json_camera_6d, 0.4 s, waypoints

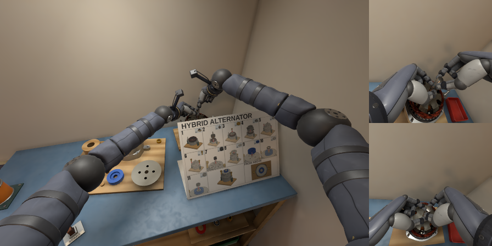R 69 -83 723, -34 72 61, 15 -60 79, 6, tips 16 33 124, 16 63 127, 6 45 62, -11 43 56, -22 42 51. L 58 -55 745, 84 25 49, 28 58 -77, 6, tips 15 -32 124, 15 -61 126, 7 -45 63, -10 -43 56, -22 -42 51. Base. Camera 579, 0 -80 -60
{"right": {"position": [0.069, -0.083, 0.723], "rotation": [-0.930, -0.355, -0.093, 0.148, -0.597, 0.788], "gripper": 0.006, "thumb": [0.016, 0.033, 0.124], "index": [0.016, 0.063, 0.127], "middle": [0.006, 0.045, 0.062], "ring": [-0.011, 0.043, 0.056], "little": [-0.022, 0.042, 0.051]}, "left": {"position": [0.058, -0.055, 0.745], "rotation": [0.475, -0.777, -0.413, 0.275, 0.577, -0.769], "gripper": 0.006, "thumb": [0.015, -0.032, 0.124], "index": [0.015, -0.061, 0.126], "middle": [0.007, -0.045, 0.063], "ring": [-0.010, -0.043, 0.056], "little": [-0.022, -0.042, 0.051]}, "base": [0.000, 0.000, 0.000]}

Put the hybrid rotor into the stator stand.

{"right": {"position": [0.069, -0.081, 0.722], "rotation": [-0.931, -0.353, -0.090, 0.148, -0.593, 0.791], "gripper": 0.019, "thumb": [0.015, 0.023, 0.124], "index": [0.015, 0.073, 0.125], "middle": [0.006, 0.043, 0.068], "ring": [-0.010, 0.042, 0.060], "little": [-0.022, 0.040, 0.054]}, "left": {"position": [0.058, -0.054, 0.744], "rotation": [0.476, -0.778, -0.411, 0.275, 0.575, -0.770], "gripper": 0.018, "thumb": [0.015, -0.023, 0.124], "index": [0.016, -0.071, 0.126], "middle": [0.007, -0.043, 0.068], "ring": [-0.010, -0.043, 0.061], "little": [-0.021, -0.040, 0.055]}, "base": [0.000, 0.000, -0.001]}
